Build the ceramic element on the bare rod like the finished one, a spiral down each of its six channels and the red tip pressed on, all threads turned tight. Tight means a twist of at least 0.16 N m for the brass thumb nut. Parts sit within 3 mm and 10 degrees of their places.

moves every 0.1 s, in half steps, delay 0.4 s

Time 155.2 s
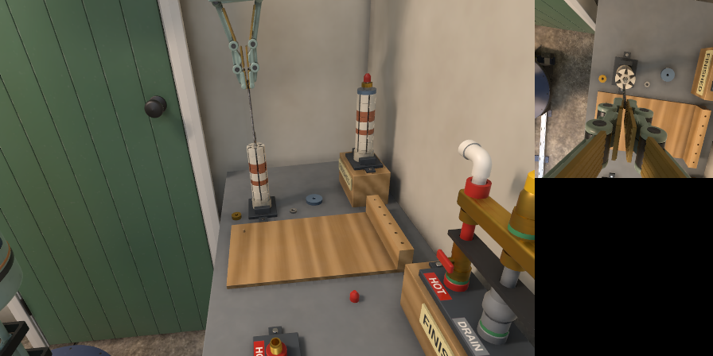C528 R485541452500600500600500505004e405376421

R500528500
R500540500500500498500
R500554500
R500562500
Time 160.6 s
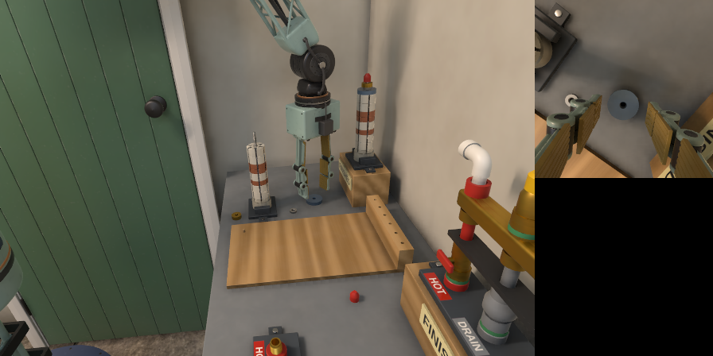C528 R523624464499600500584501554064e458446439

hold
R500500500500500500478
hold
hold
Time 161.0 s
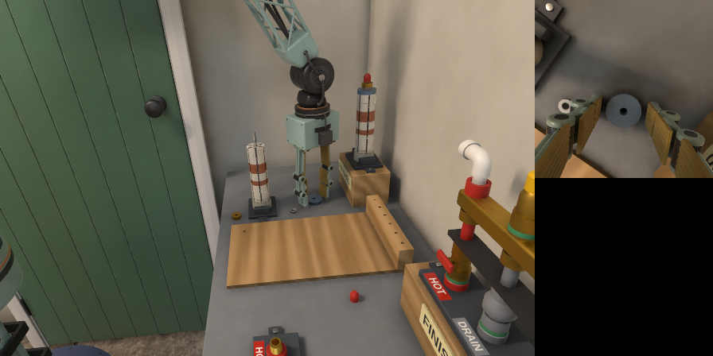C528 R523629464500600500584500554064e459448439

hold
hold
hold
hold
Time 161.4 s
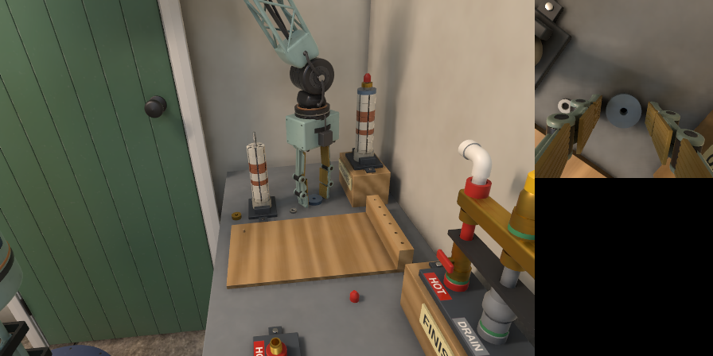C528 R523629464500600500584500554051e459448440

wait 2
R500498500
hold
R500498500
R500498500
hold
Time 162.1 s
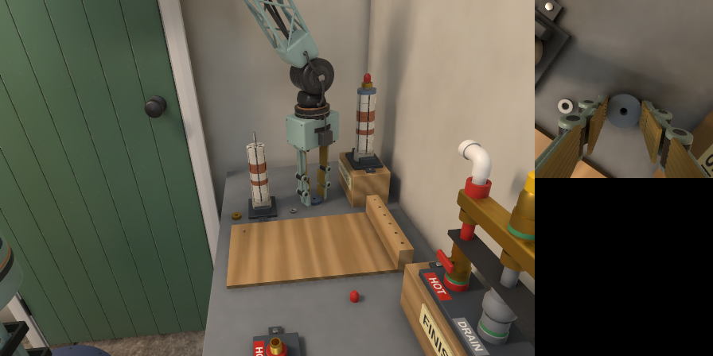C528 R523629464500600500584500554046e459448439

hold
R500474500
R500442500
R498412500
R500400500
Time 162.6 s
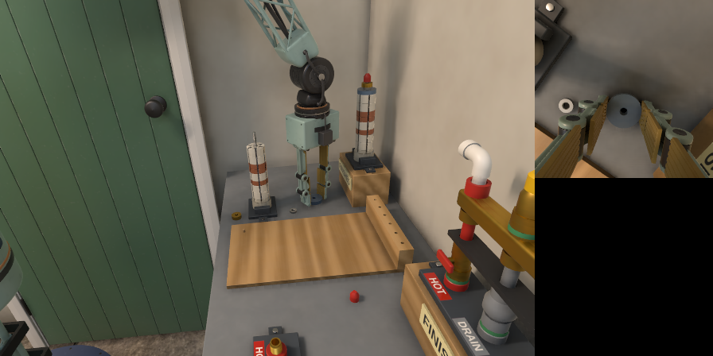C528 R523628464500600500584500554046e459448439

R494394499
R488394497
R476398496
R464402495
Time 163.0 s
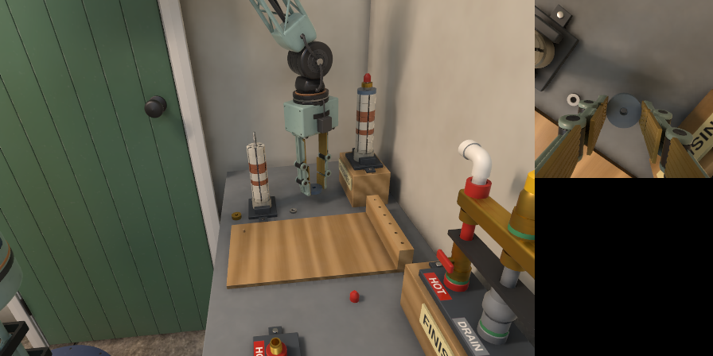C528 R523611464501600501584499554046e453434437

R450406493
R442412493
R432416491
R424426489
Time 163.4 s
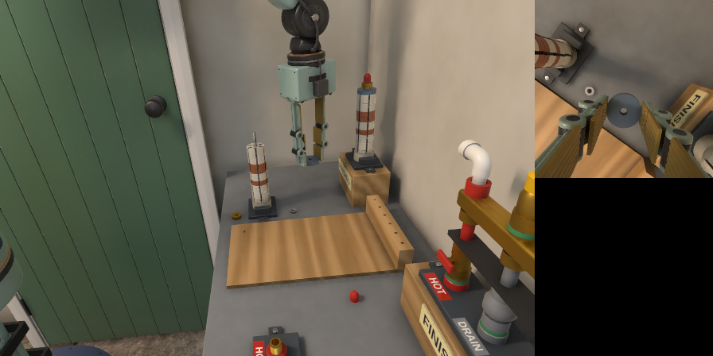C528 R518588463501600501584499554046e443416434

R415446487
R408466487
R418486489
R438500492
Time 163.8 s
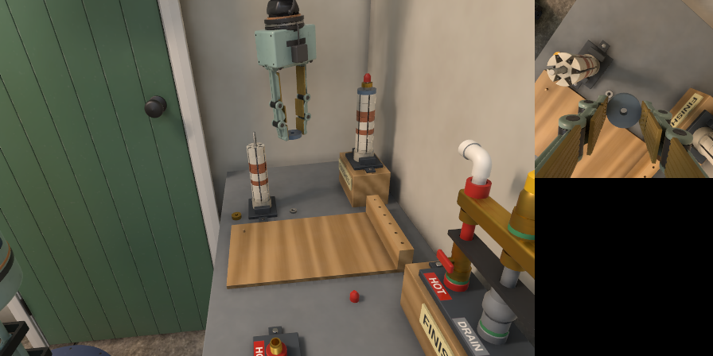C528 R505572461502600501584498554046e428398431

R468504496
R490504498
hold
hold
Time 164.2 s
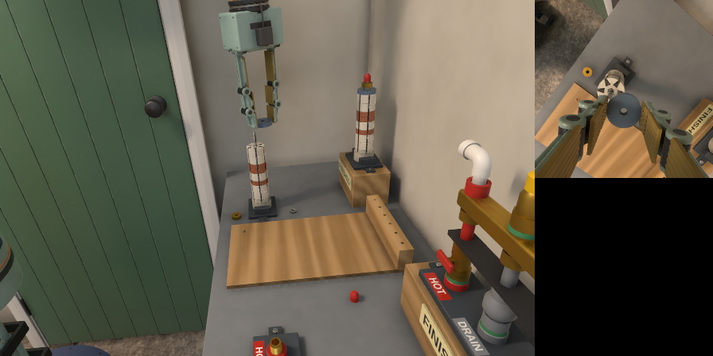C528 R487565459502600501584498554046e418388430

hold
hold
R500510500
R500518498
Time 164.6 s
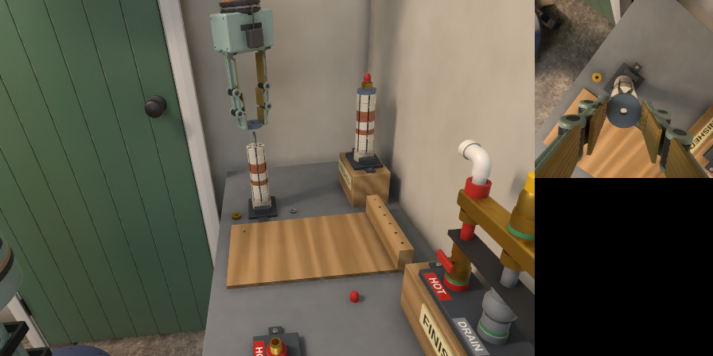C528 R485566459499600500584500554046e419388430

R502526499
R500528500
R500532500
R500536500
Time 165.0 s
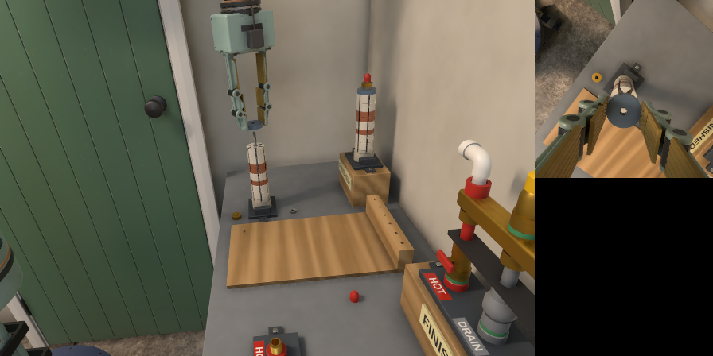C528 R485568458500600500584500554046e420390430

R500532500
R500524500
R500514500
R500506500500500500518
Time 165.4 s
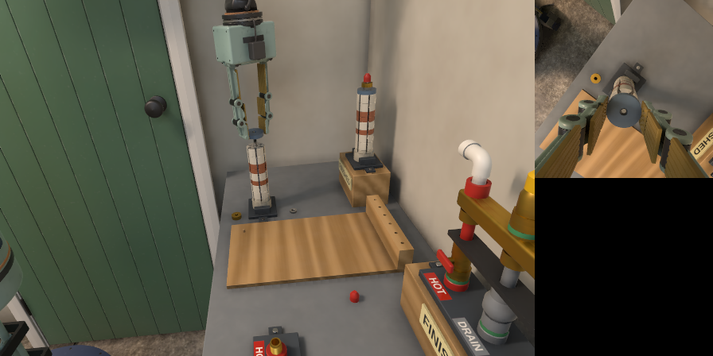C528 R485574458499600500584501554046e424394432

hold
hold
hold
hold
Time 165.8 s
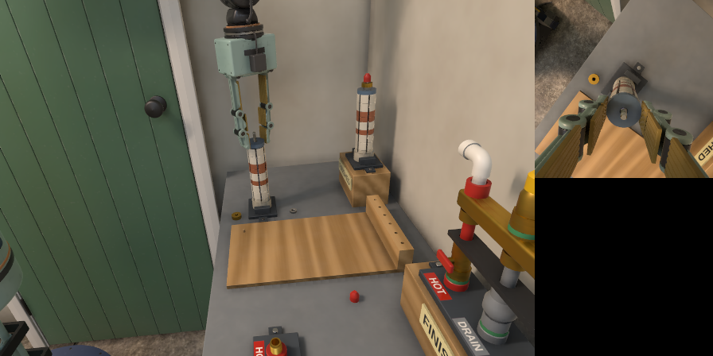C528 R485579458499600500584500554046e426396433

hold
hold
hold
R503478495
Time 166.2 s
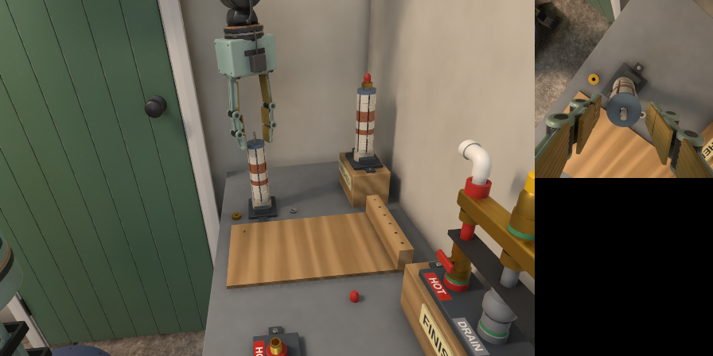C528 R485579458499600500584500554064e426396433

R509458488
R524460471
R543484459500500500470
R566514467
R580540485
R573568498
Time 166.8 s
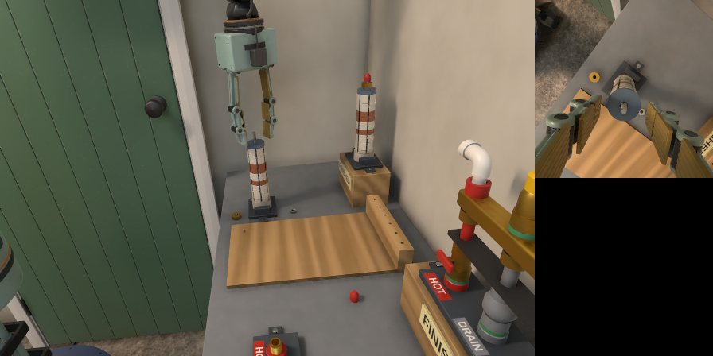C528 R486573456500600500584500555064e423392429

R555586502
R532598504
R514606503
R503608503
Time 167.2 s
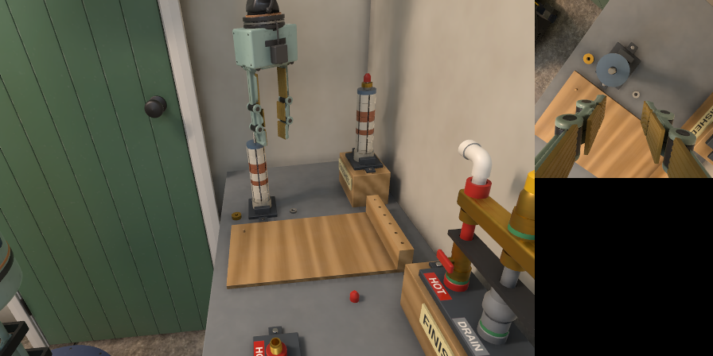C528 R503580451498600500584502554034e435403427

R500602502
R500584502
R498560501
R498530501
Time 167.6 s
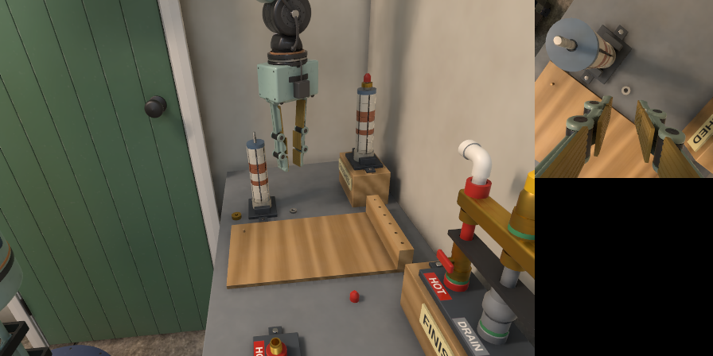C528 R507599451498600500584502554034e447420430

R498512500
R500500500
R500500500500500498500
hold
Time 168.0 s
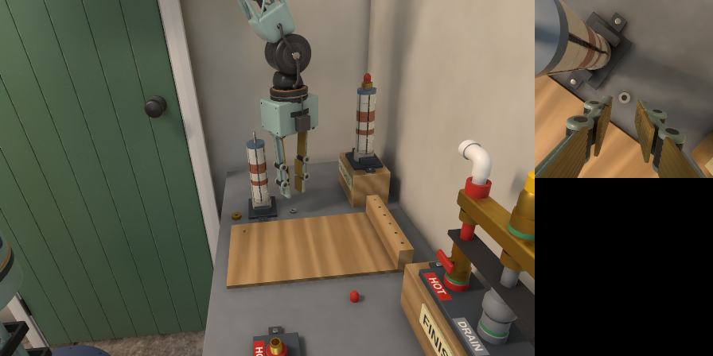C528 R507616451499600500584501554034e452429432

hold
R500518500
R500536500
R502548500
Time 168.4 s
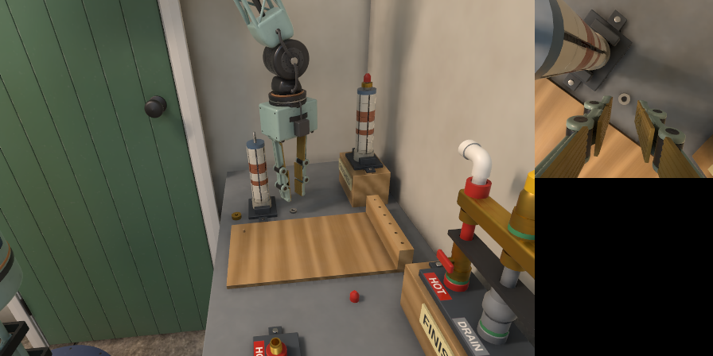C528 R507616451500600500584500554034e452429432

R500546500
R498536500
R500524500
R500510500
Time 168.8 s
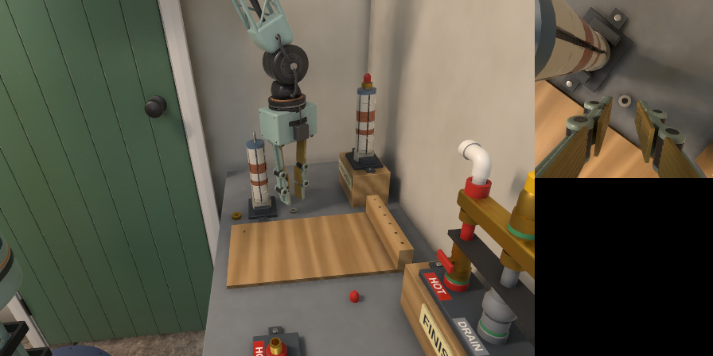C528 R507623451500600500584500554034e454434433

R500504500
hold
R500500500500500500481
hold
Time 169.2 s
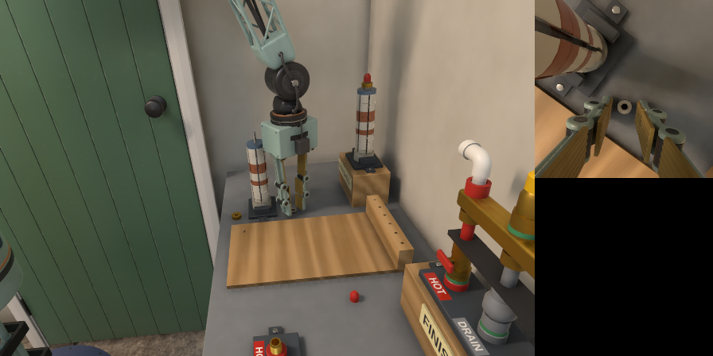C528 R507628451500600500584500554034e456439434

hold
hold
hold
hold
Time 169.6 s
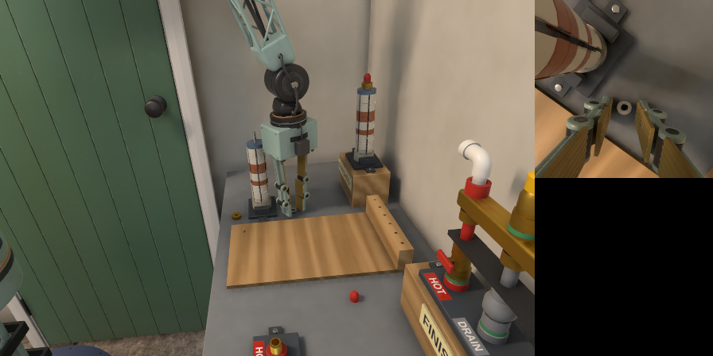C528 R507629451500600500584500554034e456439434

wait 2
R500476500
R500448500
R498420500
R500410500
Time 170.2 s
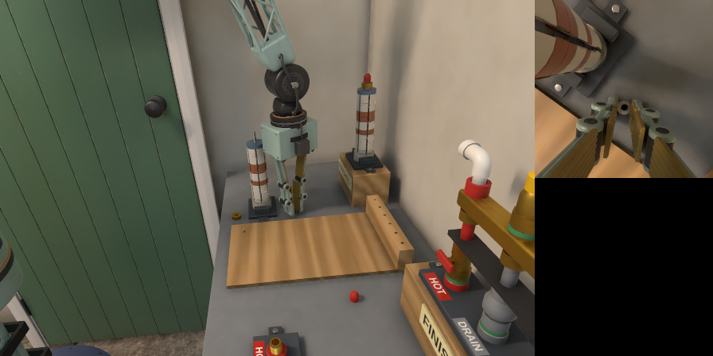C528 R507628451500600500584500554018e456439434

R500402500
R500400500
R498402501
R495402503
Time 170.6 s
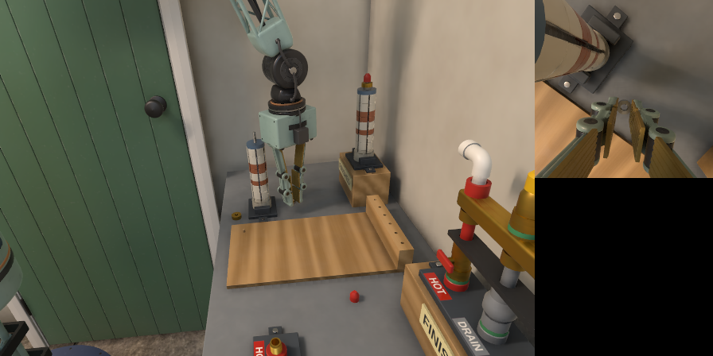C528 R507616451501600501584499554018e450426432

R491402504
R484404504
R473408508
R460416512
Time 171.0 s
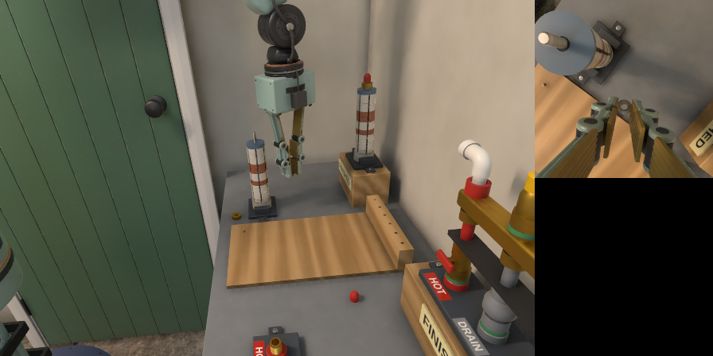C528 R506591451501600501584499554018e440411429

R439438520
R426462522
R432488522
R449502516
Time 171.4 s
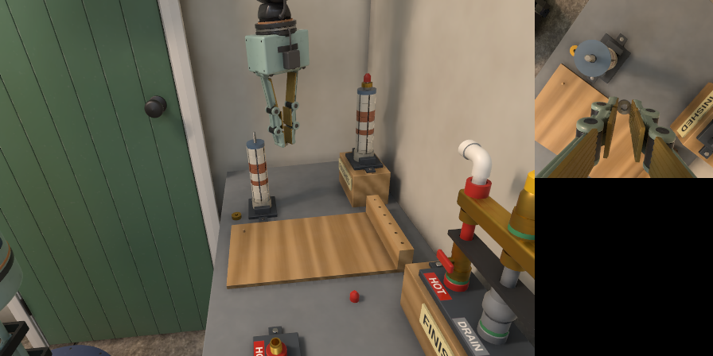C528 R502573453501600501584499554018e428396427

R473506510
hold
hold
hold
